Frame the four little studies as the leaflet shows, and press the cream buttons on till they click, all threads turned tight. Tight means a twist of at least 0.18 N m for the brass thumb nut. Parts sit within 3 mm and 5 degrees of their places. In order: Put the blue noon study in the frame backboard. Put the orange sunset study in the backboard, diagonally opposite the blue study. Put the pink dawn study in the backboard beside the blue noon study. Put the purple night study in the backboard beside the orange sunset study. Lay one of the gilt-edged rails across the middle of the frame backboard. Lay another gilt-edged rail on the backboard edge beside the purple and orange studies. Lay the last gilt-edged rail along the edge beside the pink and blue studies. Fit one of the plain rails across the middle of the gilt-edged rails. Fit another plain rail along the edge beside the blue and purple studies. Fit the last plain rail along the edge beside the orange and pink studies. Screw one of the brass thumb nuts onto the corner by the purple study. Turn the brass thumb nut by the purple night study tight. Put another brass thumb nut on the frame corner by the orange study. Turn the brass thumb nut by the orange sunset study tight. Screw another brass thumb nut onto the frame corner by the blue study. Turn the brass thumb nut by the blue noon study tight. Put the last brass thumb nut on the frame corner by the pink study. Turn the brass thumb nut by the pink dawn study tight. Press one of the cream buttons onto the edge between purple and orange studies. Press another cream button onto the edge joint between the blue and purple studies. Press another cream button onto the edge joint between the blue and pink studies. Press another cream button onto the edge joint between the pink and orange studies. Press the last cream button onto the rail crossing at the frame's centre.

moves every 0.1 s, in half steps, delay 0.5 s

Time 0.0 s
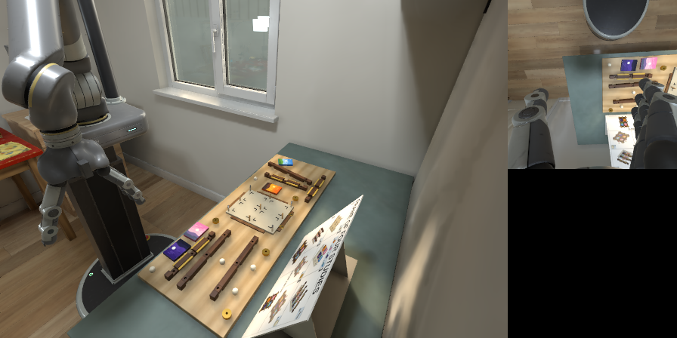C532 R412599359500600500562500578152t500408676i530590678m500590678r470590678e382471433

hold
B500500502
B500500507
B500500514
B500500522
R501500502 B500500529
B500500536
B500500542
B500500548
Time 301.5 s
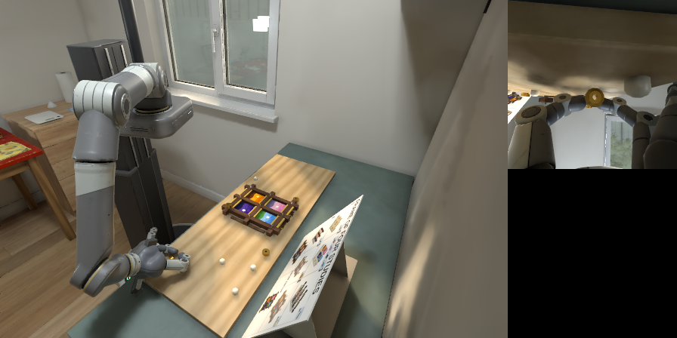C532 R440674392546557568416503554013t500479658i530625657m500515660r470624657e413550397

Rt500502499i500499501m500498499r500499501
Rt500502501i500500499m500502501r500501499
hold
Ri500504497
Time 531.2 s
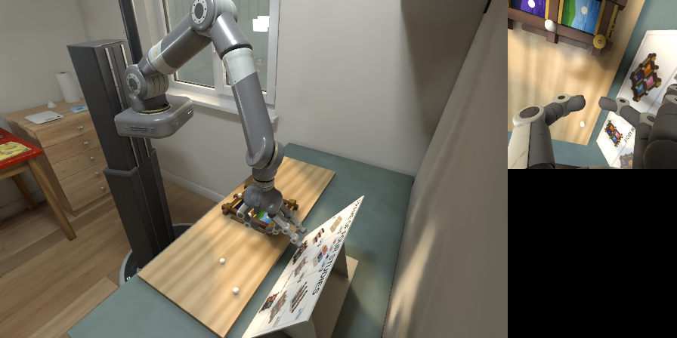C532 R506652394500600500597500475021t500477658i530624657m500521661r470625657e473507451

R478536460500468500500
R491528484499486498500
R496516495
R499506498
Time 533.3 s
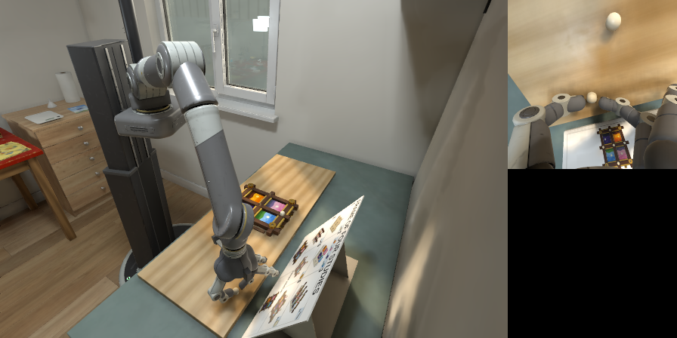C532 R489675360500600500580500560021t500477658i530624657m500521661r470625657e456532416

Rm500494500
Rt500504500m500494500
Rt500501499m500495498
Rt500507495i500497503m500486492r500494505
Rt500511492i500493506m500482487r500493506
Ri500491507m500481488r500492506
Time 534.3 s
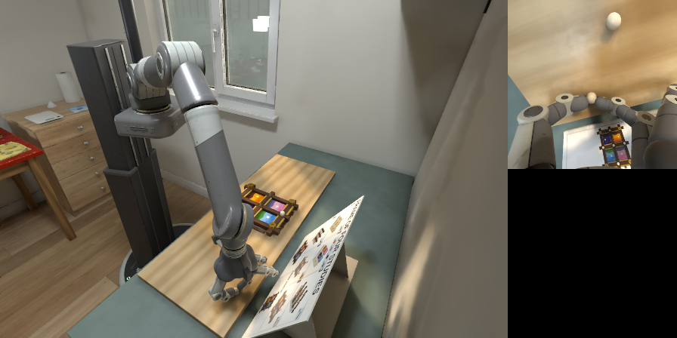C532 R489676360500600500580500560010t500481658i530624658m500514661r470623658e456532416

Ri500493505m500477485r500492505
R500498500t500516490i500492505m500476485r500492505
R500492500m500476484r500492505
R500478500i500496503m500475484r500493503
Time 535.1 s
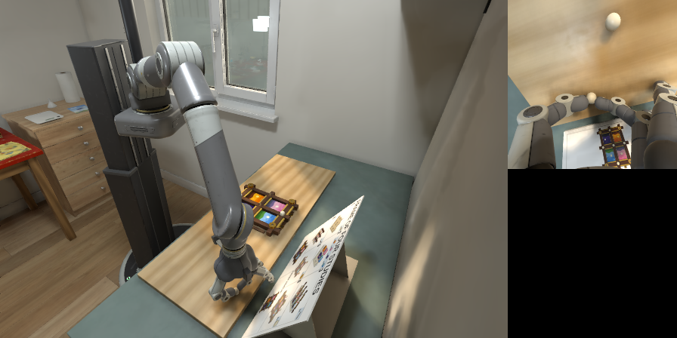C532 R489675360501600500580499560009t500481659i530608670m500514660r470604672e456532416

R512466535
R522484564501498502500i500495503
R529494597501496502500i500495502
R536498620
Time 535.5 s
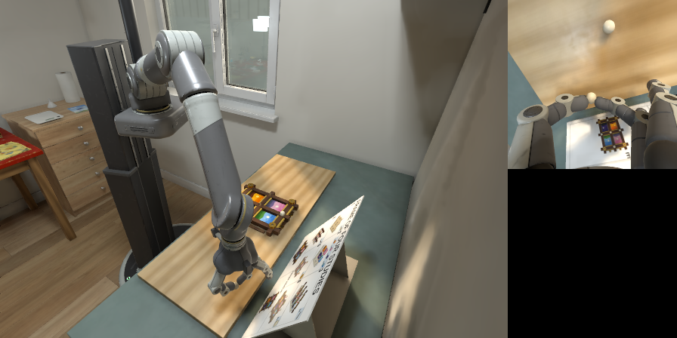C532 R489667361501600500580500560009t500481659i530601674m500514661r470596675e456525419

R538500634498496501500
R539500639
R539500639501496502500
R542500639503496500500
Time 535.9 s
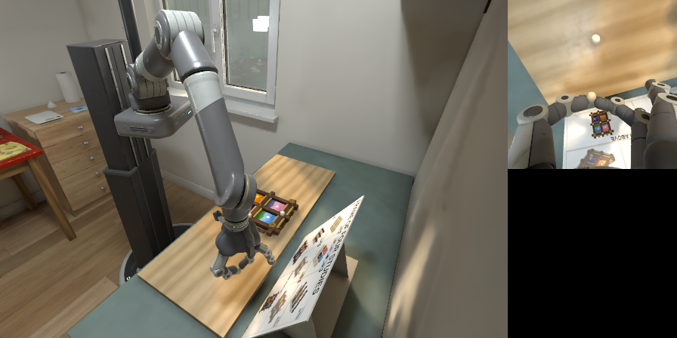C532 R491658368500600500580500560009t500481659i530598675m500513660r470595676e456516425

R542500639e539478580
R541500640500496500500
R542500639500494500500
R541500637
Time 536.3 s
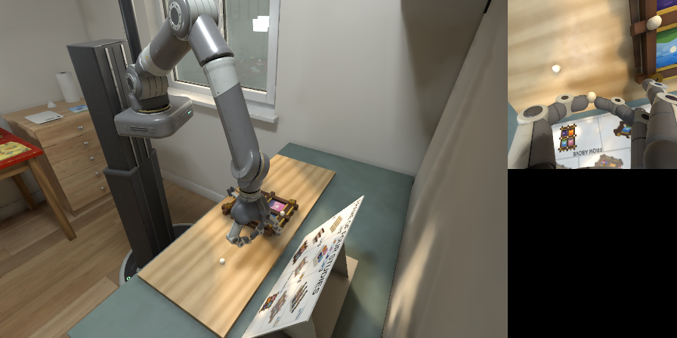C532 R499658397500600499578501562009t500481659i530594676m500513660r470595676e464506439

R538500634501496502500
R535502621
R528506598503498500500
R519510566502498499500
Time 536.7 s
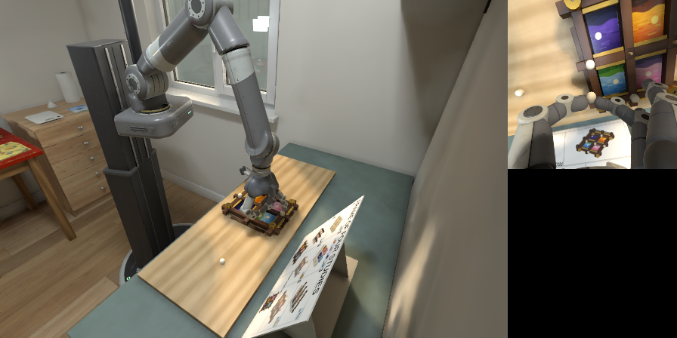C532 R508658428500600499577500564009t500481659i530594676m500513660r470595676e472501456

R512510535
R505510514
R501510504
R500508500
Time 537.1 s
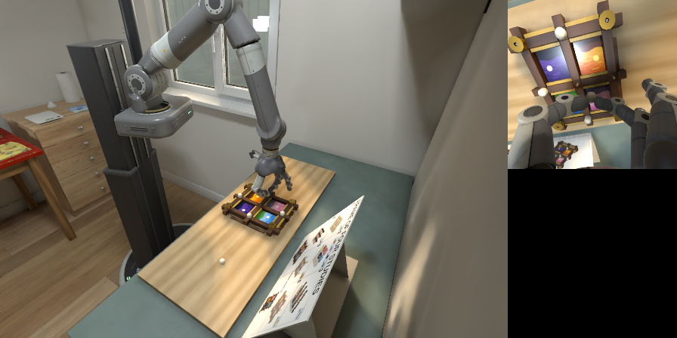C532 R517658457500600499575501567009t500481659i530594676m500513660r470595676e478500475

hold
hold
hold
hold
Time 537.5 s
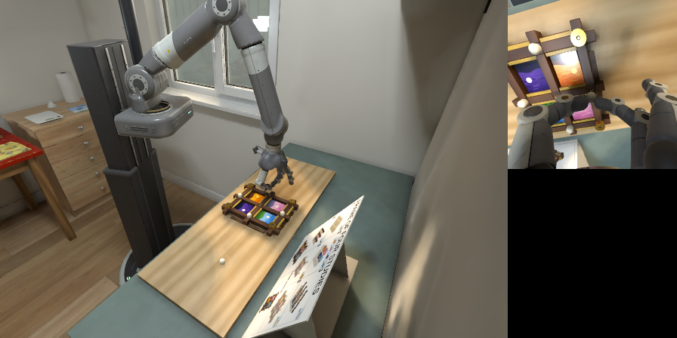C532 R519660467500600500574500567009t500481659i530594676m500513660r470595676e480502481

hold
R500502497t500517488m500476485
R502506493
R502512496
R502518499
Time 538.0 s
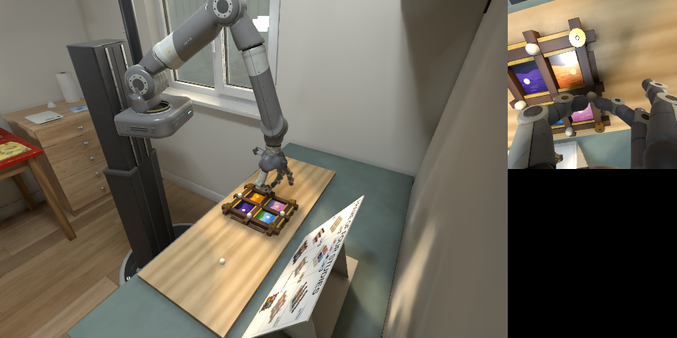C532 R519661467500600500574500567009t500481659i530594676m500513660r470595676e481502480

R500520500
R500518500
R500512500
R500506500
hold
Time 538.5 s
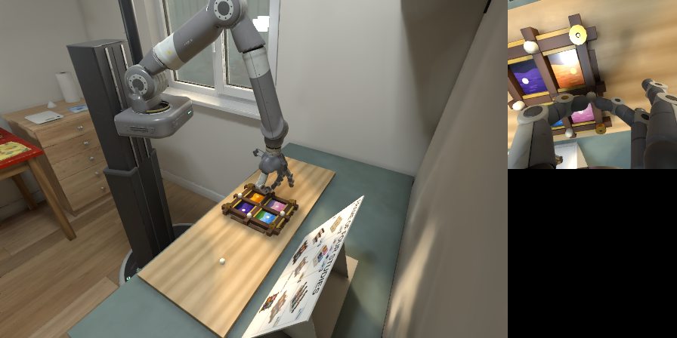C532 R520663466500600500574500567009t500481659i530594676m500513661r470595676e481504480

hold
R500502497
hold
hold
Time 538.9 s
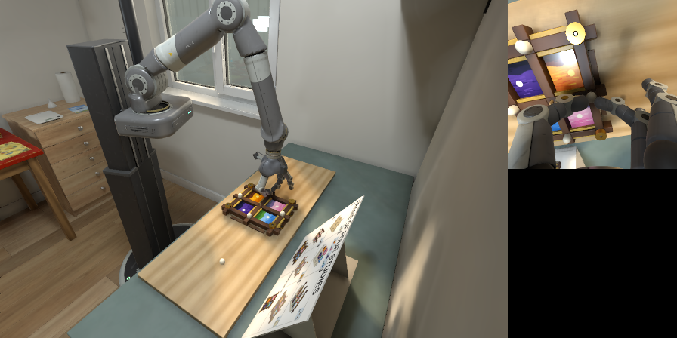C532 R520666466500600500574500567009t500481659i530594676m500513661r470595676e483506479

R500502497
R500506497
R500512497
R500518497
R500528497
R499534498t500516491m500475484
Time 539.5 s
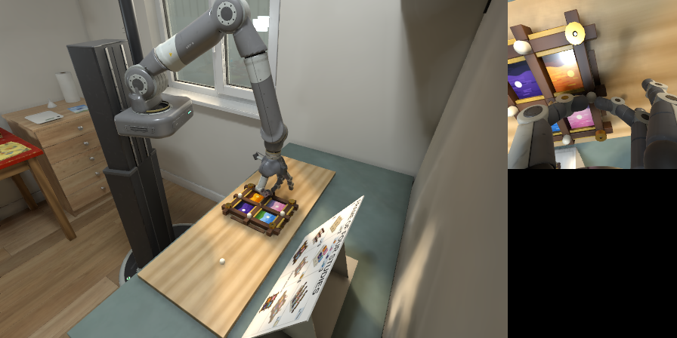C532 R520667466500600500574500567009t500482659i530594676m500513661r470595676e483507479

R502540499
R502544499
R500542497
R500542497
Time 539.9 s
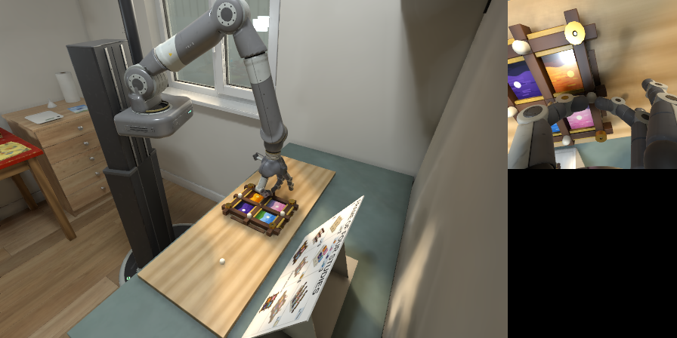C532 R520668466500600500574500567009t500482658i530594676m500514660r470595676e484507479

hold
Rm500475490
hold
hold
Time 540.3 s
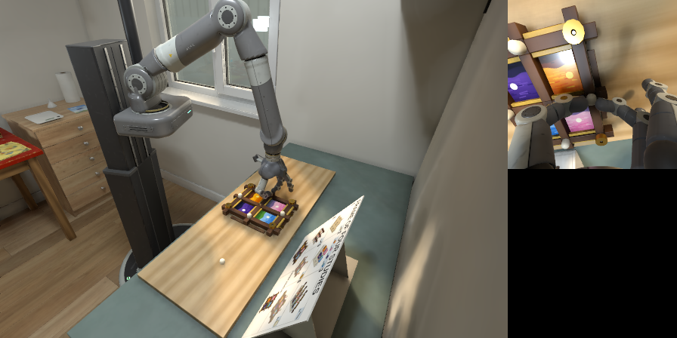C532 R520670466501600500574500567011t500481656i530594676m500515657r470595676e485509478

R502536499
R500532500
R500522500
R499512498
R499502498
R499494498
R499492498t500516491m500475486
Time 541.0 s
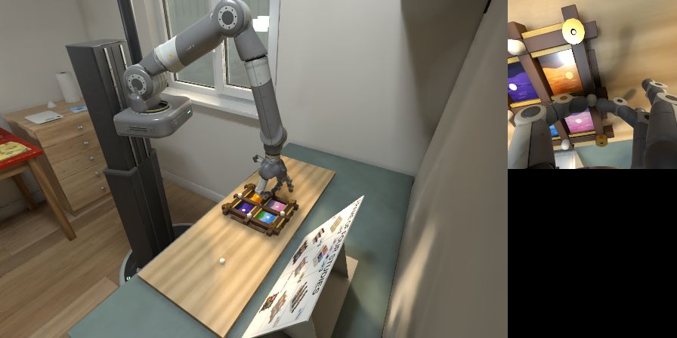C532 R520670466501600500574500567011t500481655i530594676m500515656r470595676e485510478

R500492497
Rt500516489m500475483
R500496500
hold
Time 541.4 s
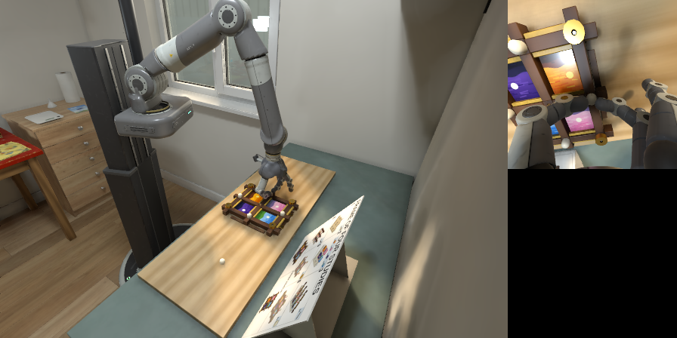C532 R520669466500600500574500567010t500481657i530594676m500514658r470595676e484508478

hold
hold
R500500500
R500504500
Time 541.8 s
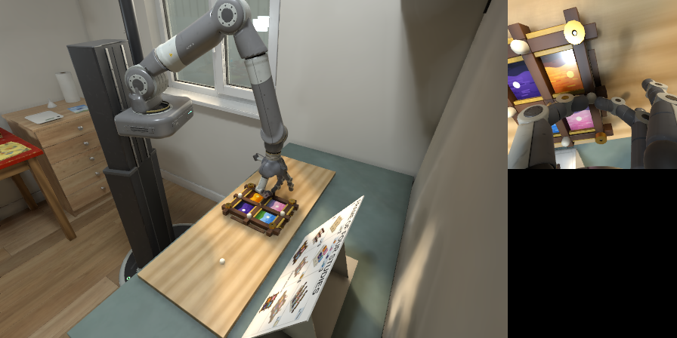C532 R520668466500600500574500567009t500482659i530594676m500514660r470595676e484508478

R500504500
R499504498
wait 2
Rt500508495m500486492
Rt500501500m500499500
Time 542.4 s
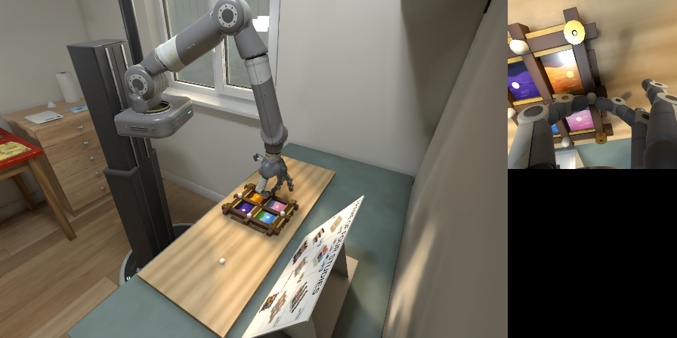C532 R520669466500600500574500567009t500482659i530594676m500514660r470595676e484508478

Rt500498500m500501500
Rt500497500m500503500
Rt500497500m500503500
R500504500
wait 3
R500488500t500497499i500513494m500504500r500512494e498492513
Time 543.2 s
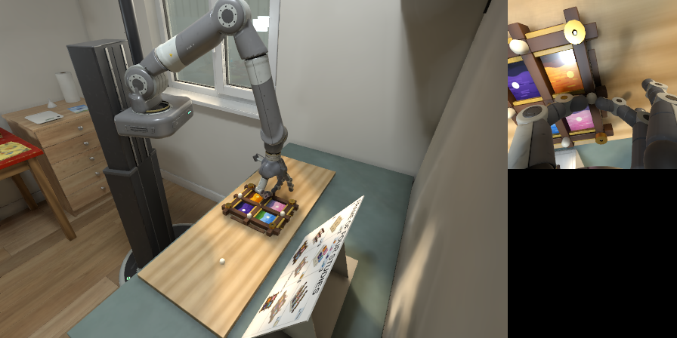C532 R520669466500600500574500567013t500480659i530594676m500516660r470595676e484508478

R500476500t500498499i500520489r500517491e491482514
R497460497i500519488r500517490
R492452491i500515489r500516489
R485464471i500512491r500513490
R471484449500502500500r500510492
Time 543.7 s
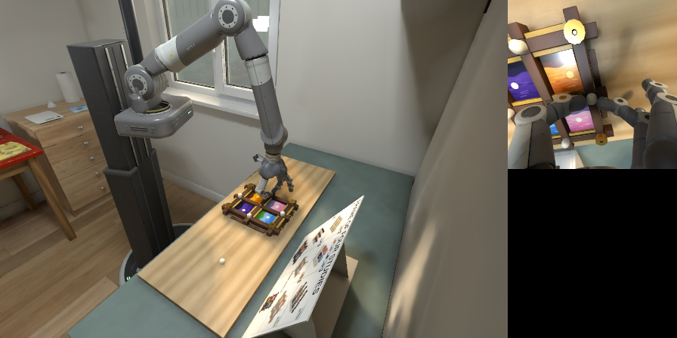C532 R520669466500600500574500567016t500478659i530594676m500517660r470595676e484508478

R457496421500504500500i500504496
R444500400500504500500
R434500385501504502500i500502498
R432500381501504502500i500503497r500501499
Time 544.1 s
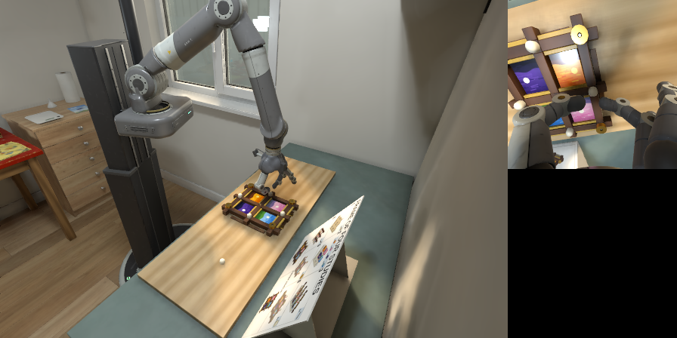C532 R519661465500600500574500567021t500477658i530616664m500521660r470614665e480502480

R432500381498504501500i500503497
R431500379498504501500i500505496
R432502381500504500500i500505496
R431504379500506500500e455514428
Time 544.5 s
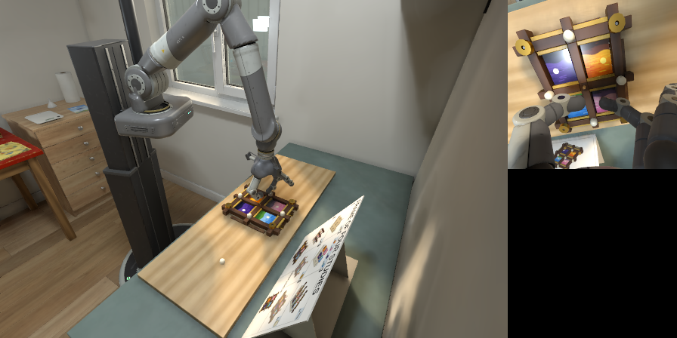C532 R510659449500600500575500566021t500476658i530621660m500521660r470624658e475499468

R434508382
R440510393498504501500
R449514412
R463516434499502498500
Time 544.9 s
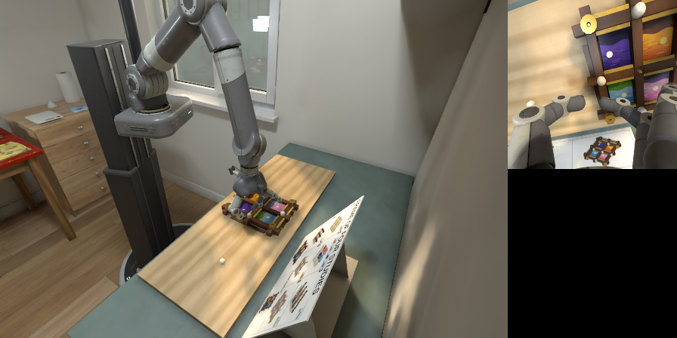C532 R496659422500600500577500564021t500476658i530620661m500521660r470624657e465500449

R480514462499502498500
R490510482
R496506495
hold
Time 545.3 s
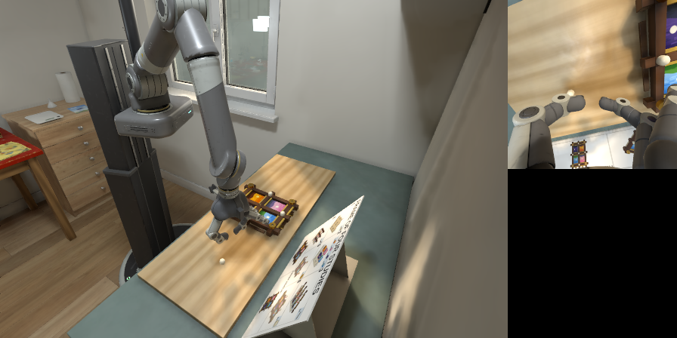C532 R481661397500600500579500561021t500476658i530625657m500521660r470625657e455504433

R500500500
hold
hold
R503504497
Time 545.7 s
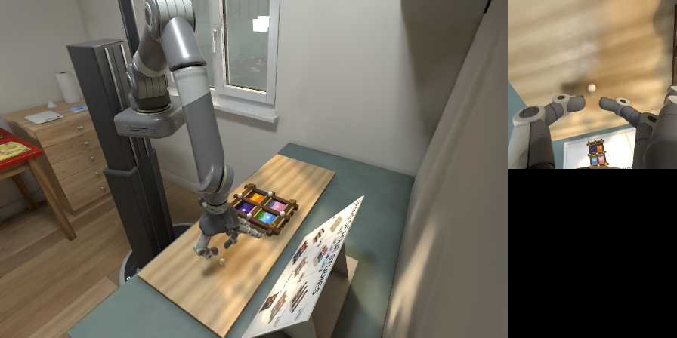C532 R476664387500600500580500560021t500476658i530625657m500521660r470625657e451507426

R506512495
R506526498
R503536500
R498542501
R500540500
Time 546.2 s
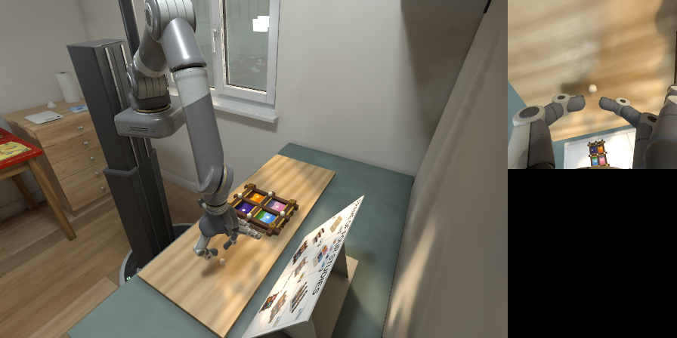C532 R476664387500600500580500560021t500476658i530625657m500521660r470625657e451508426

R500528500
R498514501
R500504500
hold
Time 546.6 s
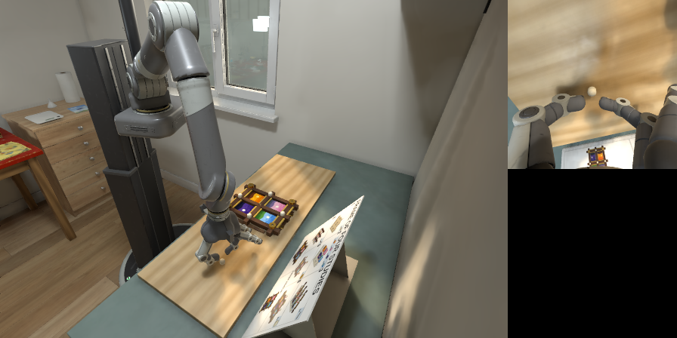C532 R477670386500600500580500560021t500476658i530625657m500521660r470625657e453512424

hold
hold
Rt500504500m500496500
Rt500505500m500495500
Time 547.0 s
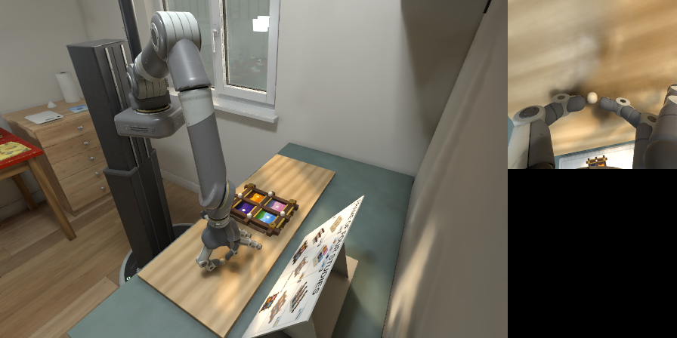C532 R476676386500600500580500560021t500476658i530625657m500521660r470625657e454517422

Rm500495500
Rt500504500m500495500
Rt500503500m500495500
Rt500503500m500495500
Rt500502498i500499501m500495497r500499501
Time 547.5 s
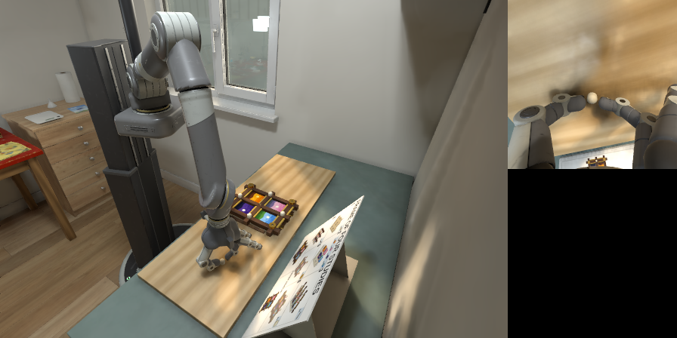C532 R476676386500600500580500560018t500478658i530625657m500519660r470625657e454517422

Rt500507495i500495504m500486491r500494505
Rt500513491i500493506m500478485r500493506
Rt500515490i500493506m500477484r500492506
Rt500516490i500492506m500475484r500492506
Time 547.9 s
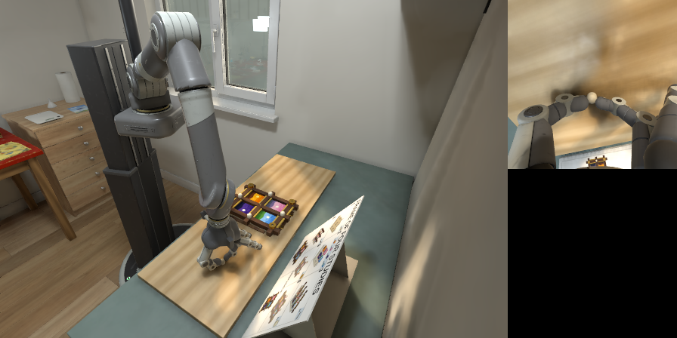C532 R476676386500600500580500560010t500482658i530625657m500515661r470625657e454517422

Ri500492506r500492506
Rt500516490i500492506r500492505
Ri500492505r500492505
Ri500492505r500492505
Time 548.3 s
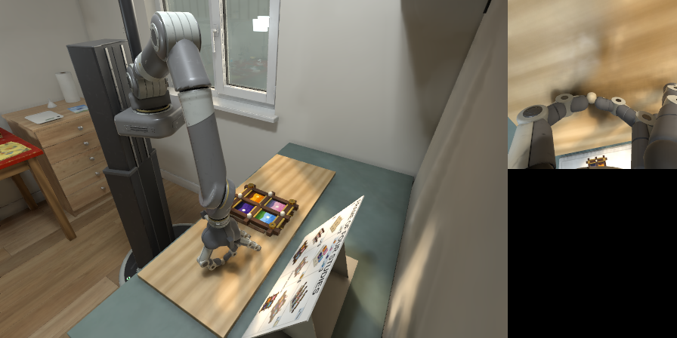C532 R476676386500600500580500560010t500481658i530620661m500514660r470619662e454517422

Rr500492505
R497498500i500492505r500492505
R497490500r500492505
R499470498r500492504
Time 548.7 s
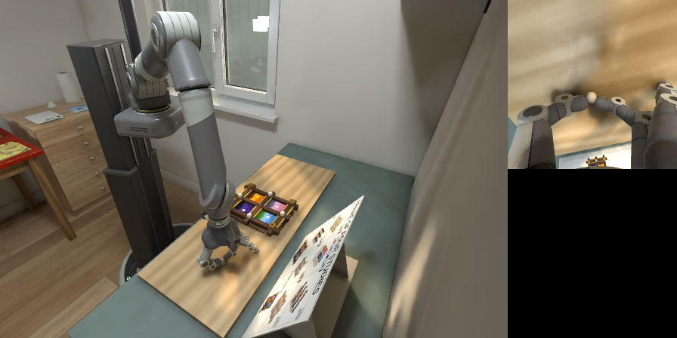C532 R477675386500600500580500560009t500481658i530612668m500514660r470610668e454517422

R500452500
R501438502
R501438504r500496501
R507452517
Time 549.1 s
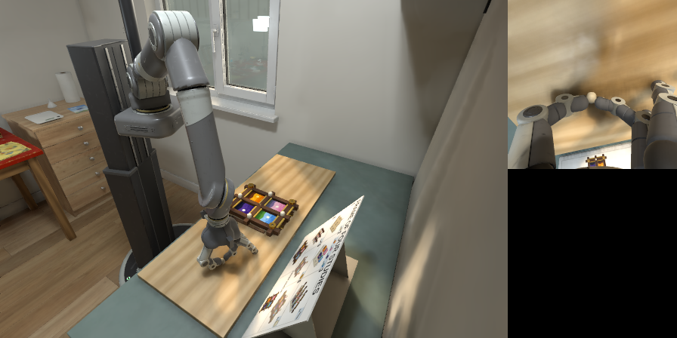C532 R477675386501600500580499560009t500481658i530605672m500514660r470604672e453517421

R519470534
R534486563501498502500e531480544
R545496588501496502500
R556500608498494501500
